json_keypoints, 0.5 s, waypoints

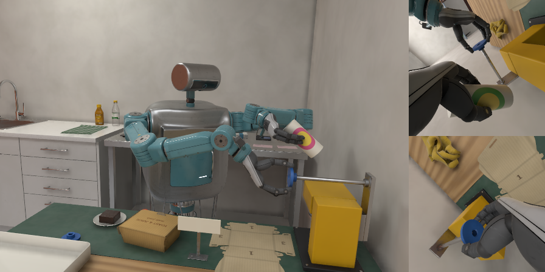R 688 116 267, 47 88 1, 8 -3 -100, 51, tips 15 15 124, 21 81 125, 4 81 126. L 568 238 353, 65 74 -19, -74 67 6, 46, tips 15 -16 124, 21 -77 126, 4 -78 125. Base. Camera 1397 -414 545, -92 34 -19, 34 94 3
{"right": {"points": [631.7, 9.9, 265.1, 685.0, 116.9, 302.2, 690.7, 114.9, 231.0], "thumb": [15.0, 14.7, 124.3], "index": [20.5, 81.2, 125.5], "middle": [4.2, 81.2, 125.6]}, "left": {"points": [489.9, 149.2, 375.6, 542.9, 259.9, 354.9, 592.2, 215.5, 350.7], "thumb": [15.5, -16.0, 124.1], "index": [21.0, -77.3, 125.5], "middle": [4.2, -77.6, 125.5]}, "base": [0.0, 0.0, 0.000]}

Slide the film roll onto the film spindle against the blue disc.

{"right": {"points": [647.1, 36.3, 266.7, 701.4, 142.8, 296.7, 706.2, 141.3, 240.5], "thumb": [16.0, 39.7, 119.3], "index": [19.6, 64.8, 123.4], "middle": [4.2, 70.2, 122.6]}, "left": {"points": [488.5, 150.5, 377.7, 547.8, 255.7, 355.8, 585.9, 220.9, 352.4], "thumb": [16.1, -41.4, 118.5], "index": [20.2, -60.3, 122.4], "middle": [3.9, -67.9, 123.0]}, "base": [-0.2, 0.0, 0.000]}
